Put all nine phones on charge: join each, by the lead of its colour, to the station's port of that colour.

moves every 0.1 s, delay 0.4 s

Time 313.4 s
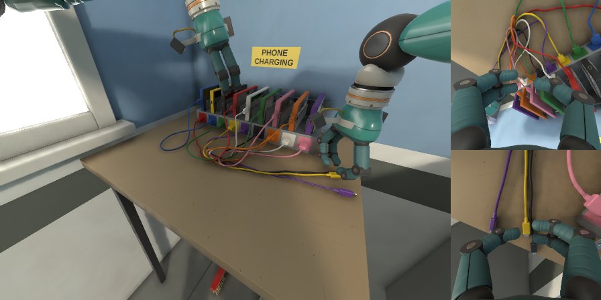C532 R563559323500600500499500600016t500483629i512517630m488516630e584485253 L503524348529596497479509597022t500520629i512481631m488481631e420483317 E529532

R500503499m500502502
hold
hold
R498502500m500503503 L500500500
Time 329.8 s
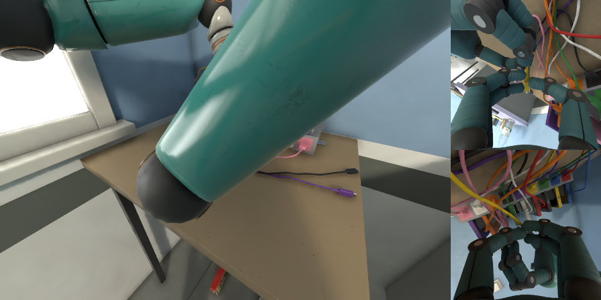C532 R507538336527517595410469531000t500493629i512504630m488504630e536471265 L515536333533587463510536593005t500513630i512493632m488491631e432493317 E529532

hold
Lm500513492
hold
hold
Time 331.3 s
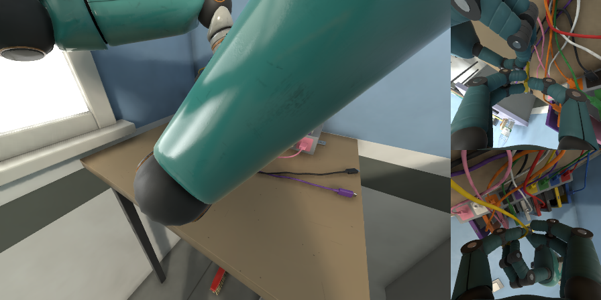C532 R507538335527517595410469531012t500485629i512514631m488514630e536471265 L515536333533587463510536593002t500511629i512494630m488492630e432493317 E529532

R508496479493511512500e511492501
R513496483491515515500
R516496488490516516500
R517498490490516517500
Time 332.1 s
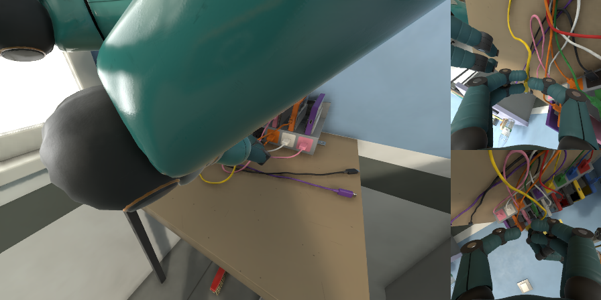C532 R512535321542540581432455558014t500484629i512515630m488515631e544467266 L515536333533587463510536593002t500511629i512494630m488492630e432493316 E529532

R519497492490516517500
R519497492490516517500
R519497492490517517500 L499499499500499500500
R519498492490517517500 L495501494500497501500
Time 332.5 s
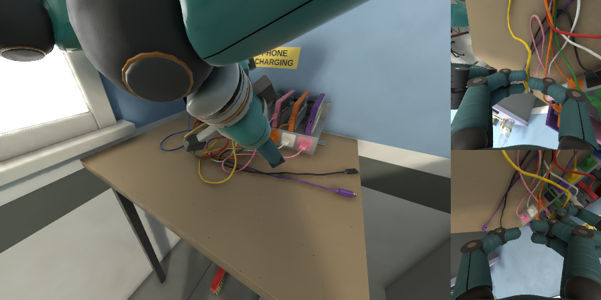C532 R521534317547563561463451579014t500484629i512515630m488515630e557467265 L515536333533587463510536593001t500511629i512494630m488492630e432493317 E529532

R520498493490516517500 L490502488501493503500
R520498492490516517500 L482503480502488505500
R520498492490517517500 L475504473503483507500
R520498492490517517500e527505486 L470505471503479508500
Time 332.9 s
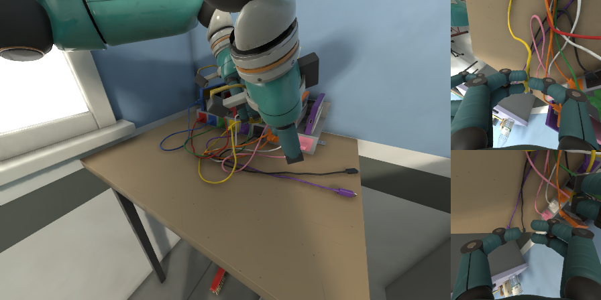C532 R529533312540583539497459591014t500484629i512515630m488515630e570467262 L514536333534587463509536593001t500511629i512494630m488492630e431493317 E529532

R520499492491516517500e526505484 L467505474503478508500
R518499492492514515500 L467504482503477509500
R515499494493512513500 L469502492503477509500
R511501496494508509500 L470502507502477509500
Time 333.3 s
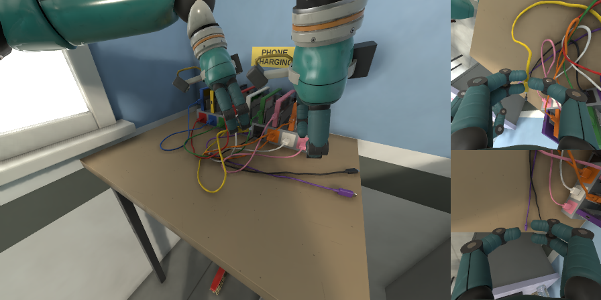C532 R537533308523596516529477593014t500484629i512515630m488515630e582470256 L506538323533591474486532594001t500511629i512494630m488492630e419494314 E529532

R507500498496505505500 L471499523503477509500
R503499499 L477498540503479508500
R501500500500501501500 L484497553502482507500
L491497560502486506500
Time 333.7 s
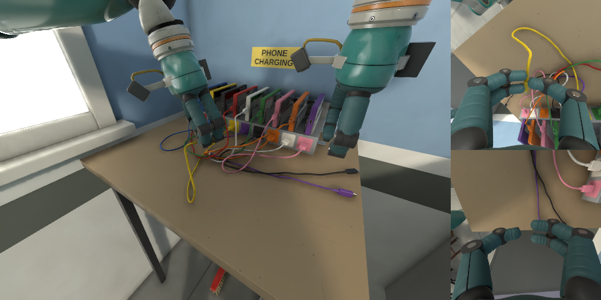C532 R545533305502600501551498586014t500484629i512515630m488515630e593473249 L489539319525596491446521581001t500511629i512494630m488492630e402488309 E529532

L496497561502490505500
L499498561501492504500
L501499559501493503500
L503501549502495502500
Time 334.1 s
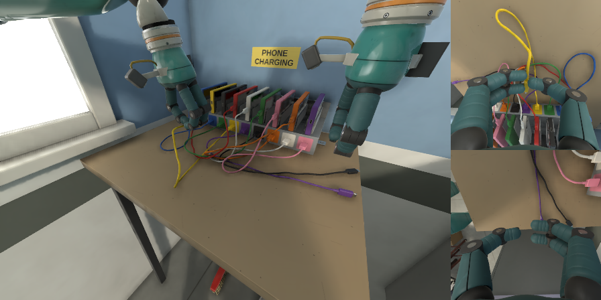C532 R545532304500600500554500584014t500484629i512515630m488515630e594474249 L481538340516599501424512564001t500511629i512494630m488492630e404485310 E529532

L505504535502497502500
L506505527
L506506522501499501500
L507507517
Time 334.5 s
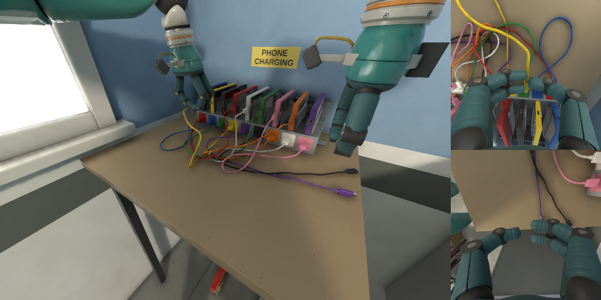C532 R545532305500600500553500585014t500484629i512515630m488515630e594474249 L481538363511599503417508556001t500511629i512494630m488492630e414485315 E529532

L507508513501499500500
L506506509
L503504505
L502502502
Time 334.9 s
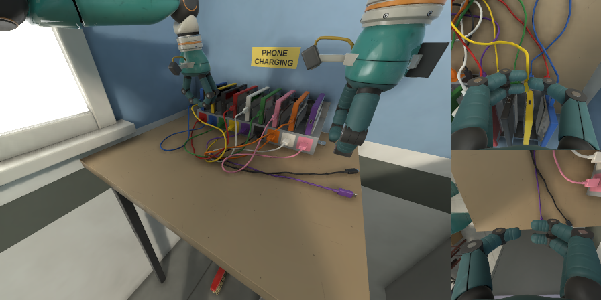C532 R545532305500600500553500585014t500484629i512515630m488515630e594474249 L483540375509600504416506553001t500511629i512494630m488492630e426484318 E529532

hold
hold
L499499502501500499500t500482487i500514491m500515491
L499499504502501497500t500480485i500516489m500517489
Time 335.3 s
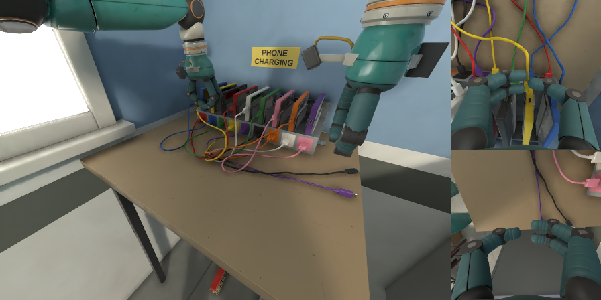C532 R545532305500600500553500585014t500484629i512515630m488515630e594474249 L485543378509599505415505553001t500511629i512494630m488492630e431485319 E529532

L499499507504502495500t500480484i500517489m500518489
L499499509506502494500
L501500508505501495500
L502500507502500497500
L503500506
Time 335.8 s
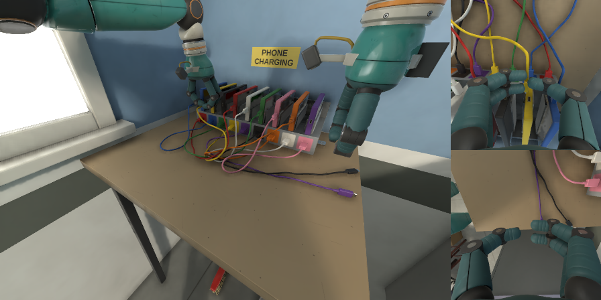C532 R545532305500600500553500585014t500484629i512515630m488515630e594474249 L485542379511599506416506554001t500511630i512494630m488492630e431485319 E529532

L503500504
L503500503
R500500500
L502500503
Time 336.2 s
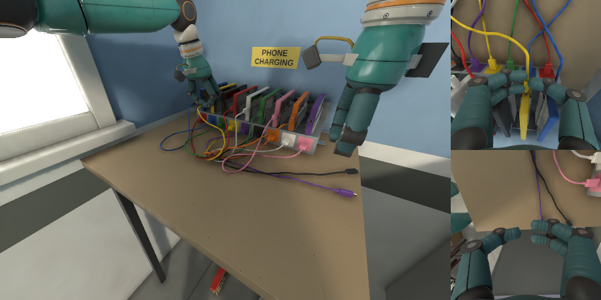C532 R545532305500600500553500585014t500484629i512515630m488515630e594474249 L485542383518598512417509555001t500511630i512494630m488492631e428486318 E529532

L502500503
hold
hold
hold
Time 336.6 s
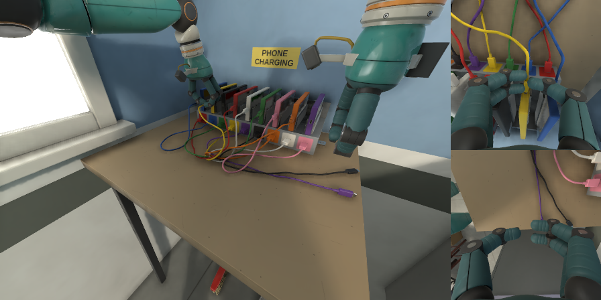C532 R545532304500600500553500585014t500484629i512515630m488515630e594474249 L486542384518598512417509555001t500511630i512494630m488492631e429486318 E529532

hold
hold
hold
hold
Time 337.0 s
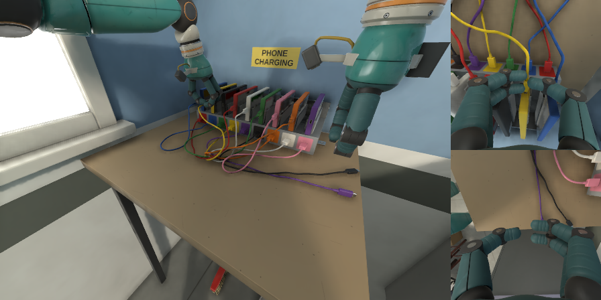C532 R545532304500600500553500585014t500484629i512515630m488515630e594474249 L486542384518598512417509555001t500511630i512494630m488492631e429486318 E529532

hold
hold
hold
hold
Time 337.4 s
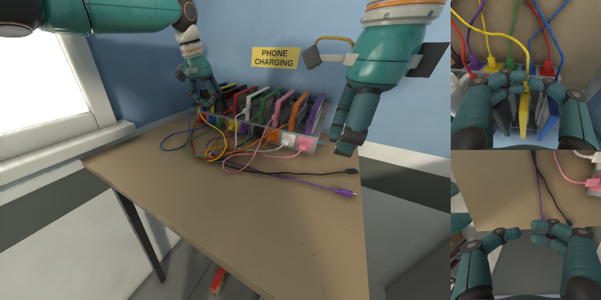C532 R545532304500600500553500585014t500484629i512515630m488515630e594474249 L486542384518598512417509555001t500511630i512494630m488492631e429486318 E529532

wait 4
L503500503
L503501504501500499500
L504501505502500499500
L505501506502500499500
L505501507502500498500
L506501508
L506501508501500499500
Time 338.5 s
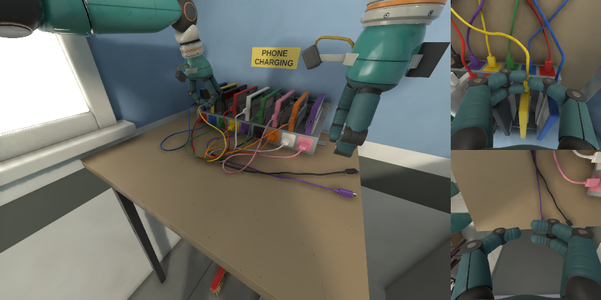C532 R545532304500600500553500585014t500484629i512515630m488515630e594474249 L486542384519597513417509555001t500511630i512494630m488492631e429486318 E529532

L505501506501500499500
hold
hold
hold
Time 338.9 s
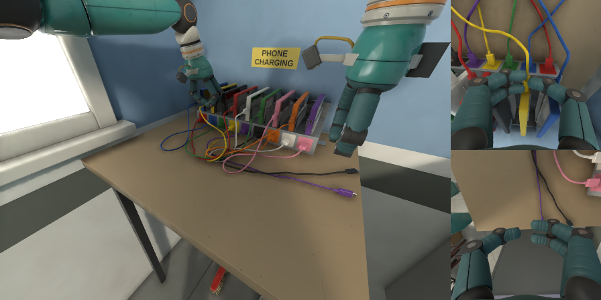C532 R545532304500600500553500585014t500484629i512515630m488515630e595474249 L487543385520597515417508555001t500511629i512494630m488492631e429487318 E529532

hold
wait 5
L503500504t500479484
L501500502t500484488i500512492m500514491
L500500501t500495495i500501497m500503496
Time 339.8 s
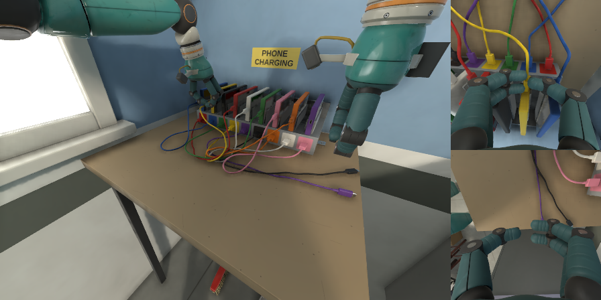C532 R545532304500600500553500585014t500484629i512515630m488515630e595474249 L487543385520597516417508555001t500511629i512494630m488492631e429487318 E529532

L500499500t500504499i500492500m500494499
Lt500506500i500491500m500493500
Lt500507501i500491501m500493501
R502503502500497500500 L499497499499500501500t500506501i500496501
R505506505500494500500 L497492497m500499500
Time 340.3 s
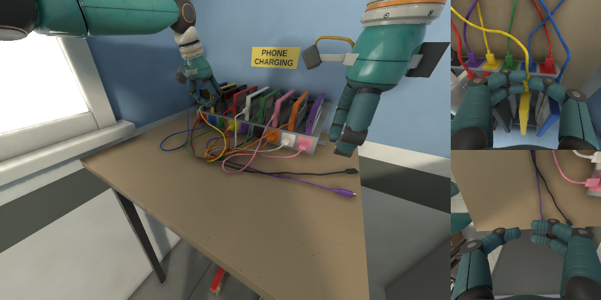C532 R545532304500600500553500585014t500484629i512515630m488515630e594474249 L486542385521597516417508556002t500511629i512492630m488491630e427487318 E529532

R508510509500489500500 L493483492t500503501e485490500
R512514512500484500500 L492477484500501499500t500503500i500497500m500497500
R515517515500480500500 L498476474500509499500t500502500
R517519518500478500500 L508479465500517499500
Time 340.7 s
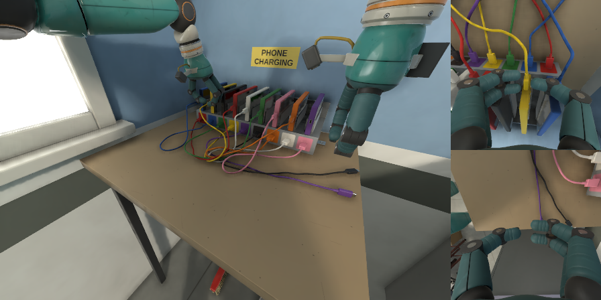C532 R546533305500600500552500585014t500484629i512515630m488515630e594474249 L487542385520597516417508556016t500517629i512484630m488484631e428487318 E529532

R518521518500477499500 L517485462500523499500m500498500
R518522519500477499500 L521490463500526499500
R517522520501479500500 L523491465500527499500
R515522519501481500500 L524491466500526499500
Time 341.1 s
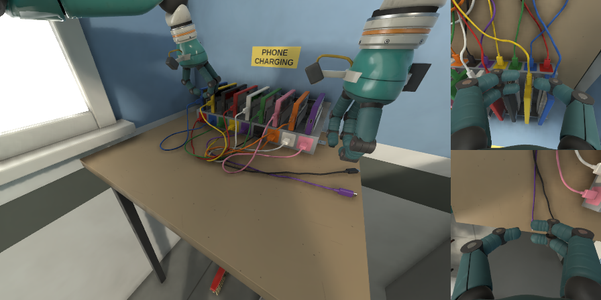C532 R552539311500600500527501596014t500484629i512515630m488515630e592477250 L485531376522596514423509563022t500520629i512482631m488482631e417482317 E529532

R511519516500487500500 L522492469500523498500
R507515513500494500500 L518494474500519498500
R504511508 L513496482500514499500
R502507505 L508497489500509500500
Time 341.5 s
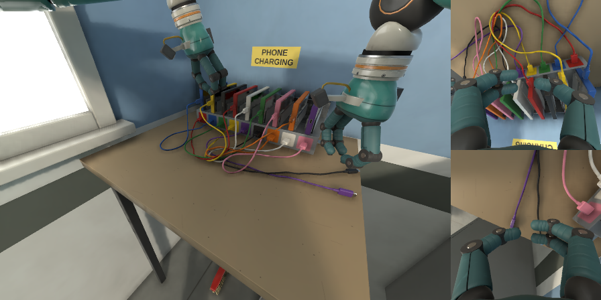C532 R559549320500600500494500600014t500484629i512515630m488515630e587482252 L495526359527596505453509588023t500521629i512481631m488480631e417482317 E529532

R501503503 L504499495500504500500
hold
R500500500
L500500500
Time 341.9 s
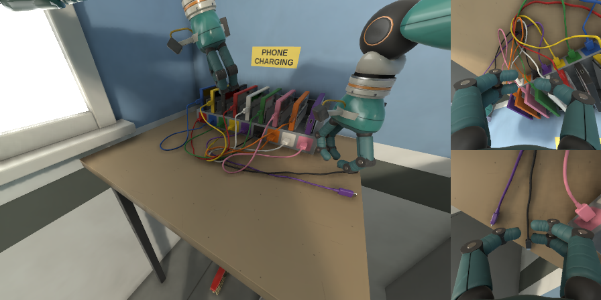C532 R562555324500600499486501599014t500484629i512515630m488515630e582484255 L502524349529596498477509597023t500521629i512481631m488480631e420482317 E529532

hold
R500504500
R501508500
R501512500501500500500
R501514500
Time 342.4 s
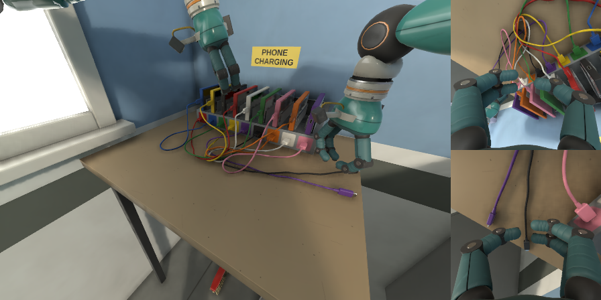C532 R562556325500600499486501599014t500484629i512515630m488515630e582484255 L502524348529596497479509597023t500521629i512481631m488480631e420482317 E529532

R501513499
R501509500
R501506500
R501504500
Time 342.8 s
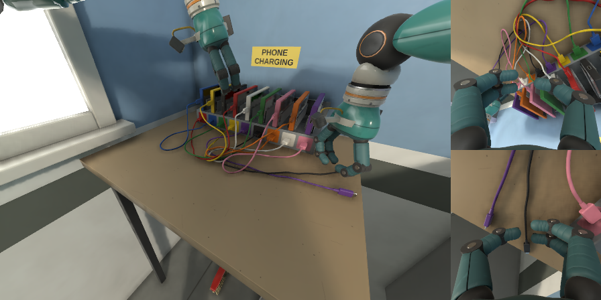C532 R563560325500600500486500599014t500484629i512515630m488515630e581487254 L502524348529596497479509597023t500521629i512481631m488480631e420482317 E529532

hold
hold
Rt500504501i500496501m500496501
Rt500505501
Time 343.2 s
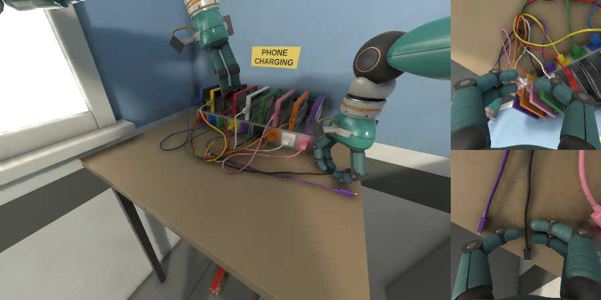C532 R563563325500600500486500599014t500484629i512515630m488515630e581489254 L502524348529596497479509597023t500521629i512481631m488480631e420482317 E529532

Ri500495500m500495500
Rt500504500i500495500m500495500
Rt500503500i500495500m500495500
Rt500503500i500495500m500495500
Rt500503500i500495500m500495500
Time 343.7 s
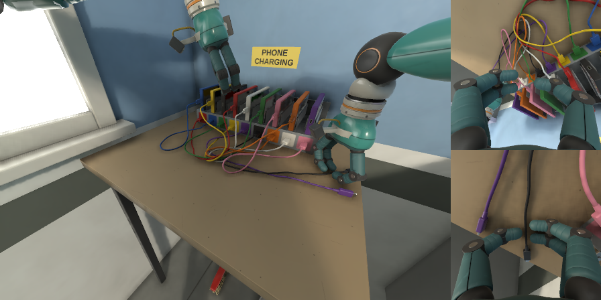C532 R563563325500600501486499599007t500488629i512512631m488512631e581489254 L502524348529596497479509597023t500521629i512481631m488480631e420482317 E529532

Rt500504500i500495500m500495500
Ri500495500m500495500
Rt500499500i500495500m500495500
Rt500502499i500498499m500498499
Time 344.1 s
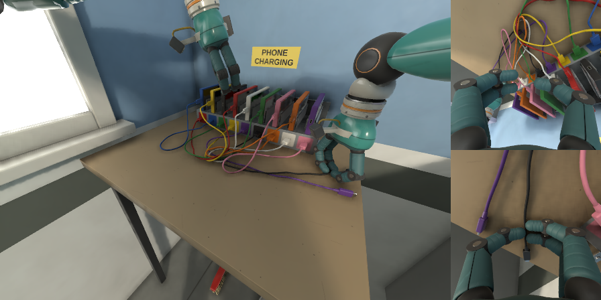C532 R563563325500600501486499599000t500491629i512507630m488507630e581489254 L502524348529596497479510597023t500521629i512481631m488480631e420482317 E529532

Rt500505497i500497497m500497497
Rt500507496i500496497m500496497
hold
hold
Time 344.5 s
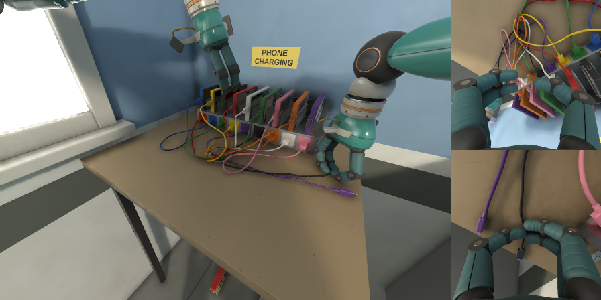C532 R563563325500600501486499599000t500491630i512505631m488504631e581489254 L502524348529596497479509597023t500521629i512481631m488480631e420482317 E529532

hold
hold
hold
R500500500t500508495i500493496m500494496
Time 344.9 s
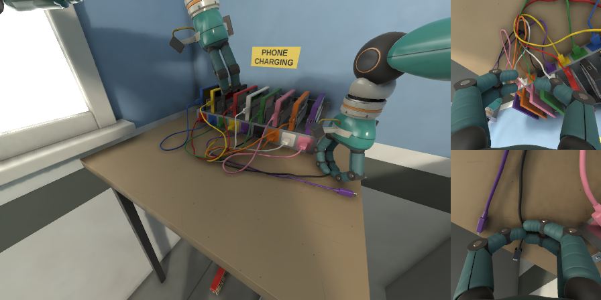C532 R563563325500600501486499599000t500492629i512505630m488504630e581489254 L502524348529596497479509597023t500521629i512481631m488480631e420482317 E529532

R500497500t500510494i500492496m500493496
R500492500
R499486500501499499500e504489500
R493476500503497497500m500492495e509483499
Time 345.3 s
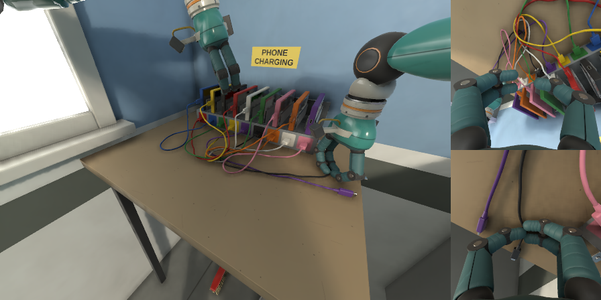C532 R563563325500600501486499599000t500492629i512504630m488504630e581489254 L502524348529596497479509597023t500521629i512481631m488480631e420482317 E529532

R486469500507496494500e513480498
R476475500512493490500
R468481501516490487500
R464488500517488486500
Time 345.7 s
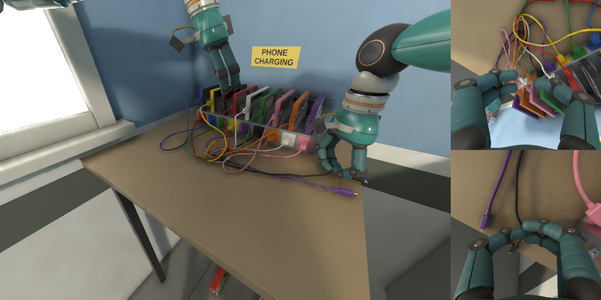C532 R563560325501600501485499599000t500493630i512503630m488504631e582486254 L502524348529596497479509597023t500521629i512481631m488480631e420482317 E529532

R464491500518488486500
R464492500518489486500
R464492500518489485500
R465492500518488485500
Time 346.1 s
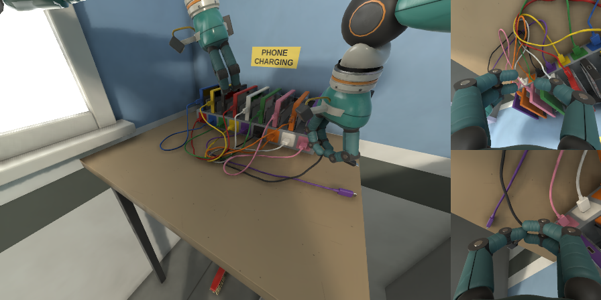C532 R554549326514597519474485595000t500493630i512503630m488504631e586479254 L502524348529596497479509597023t500521629i512481631m488480631e420482317 E529532

R465492500518488485500
R465492500518489485500e470499512
R465493500518489486500e467500511 L501501499500501500500
R466493501519488486500e466502509 L505501496499502500500
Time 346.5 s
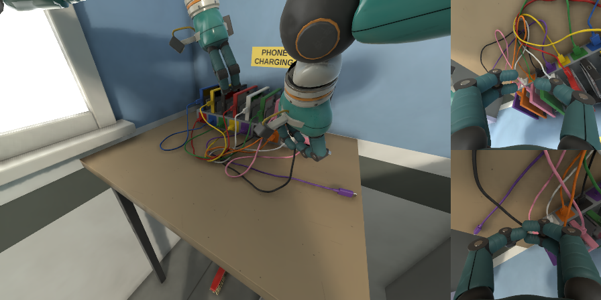C532 R538544326529583548453469582000t500493629i512503630m488504631e580477257 L502524348529596497479509597023t500521629i512481631m488480631e420482317 E529532

R467493502518488485500 L512502492499504500500
R468494505518489485500 L523503485498508499500
R471495508517490487500 L531504480497511499500
R481498513512492491500 L533504479497512499500
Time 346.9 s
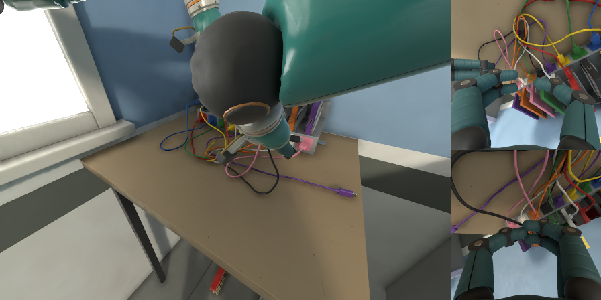C532 R521540327534555577429461559000t500493629i512503630m488504631e564477263 L503524348529596497480510598023t500521629i512481631m488480631e421483317 E529532

R493501517507495494500 L530503481498511499500
R499502515 L522503485498508500500
R501502510 L513502491499504500500
R501501505500500500500 L506501496500502499500
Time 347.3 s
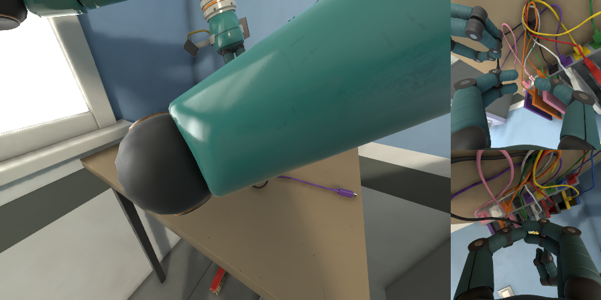C532 R509537329529528591415465538000t500493629i512503630m488504631e552480264 L512525342530595490491513599023t500521629i512481631m488480631e428485318 E529532

hold
hold
R501501500
hold
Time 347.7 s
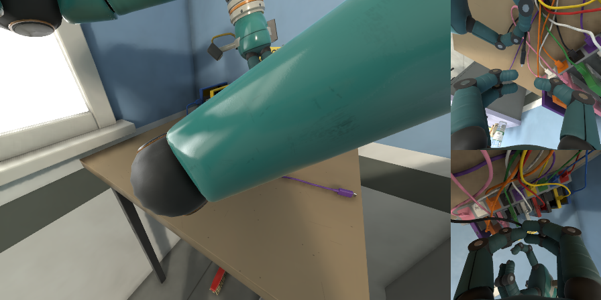C532 R507537336526521594411467532000t500493629i512503630m488504631e549481264 L522526335528595484503516599023t500521629i512481631m488480631e437486319 E529532

hold
hold
hold
L497502500498500501500
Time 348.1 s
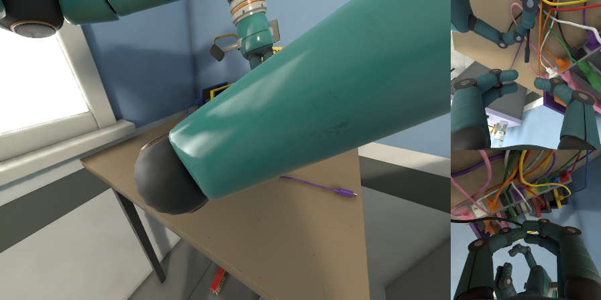C532 R507537336526521594411467532000t500493629i512503630m488504631e549481264 L522526335529594484504515599023t500521629i512481631m488480631e437486319 E529532

L494505501496500502500
L490509501493501504500
L486513501491501505500
L486517501491500505500e501502500
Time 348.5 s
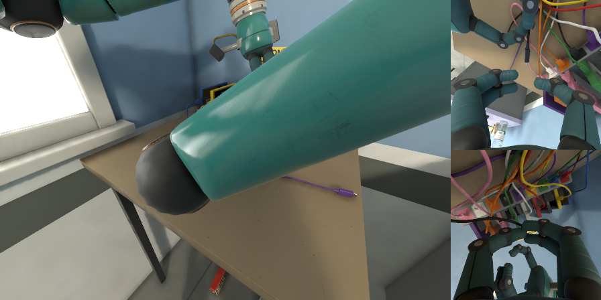C532 R507538336526521594411467532000t500493629i512503630m488504631e549482264 L522526335529594484504515599023t500521629i512481631m488480631e437486319 E529532

L489518499492500504500
L494514498495500503500
L499511497
L502507498
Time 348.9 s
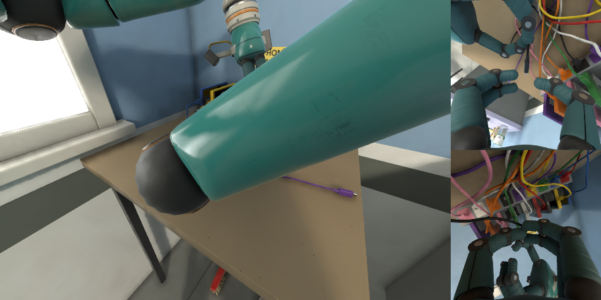C532 R507538336526521594411467532000t500493629i512503630m488504631e549482264 L517531335523593473503527596023t500521629i512481631m488480631e437487319 E529532

L501505498500500500500
hold
hold
hold
